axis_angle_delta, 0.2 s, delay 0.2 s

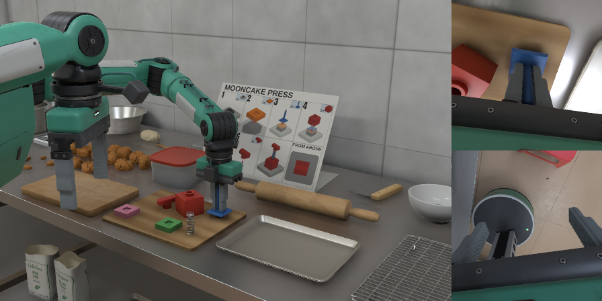R 460 -302 301, 0 0 -100, 0 -100 0, 110. L 577 240 43, 0 0 -100, 89 -45 0, 11. Base. Camera 755 -973 575, -13 95 -30, 99 13 0

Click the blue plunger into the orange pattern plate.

right position: 0.0 0.0 0.0
left position: -0.1 0.1 0.1; rotation: -0.43 -0.90 0.01 5.4; gripper: 0.0
base: 0.0 0.0 0.0
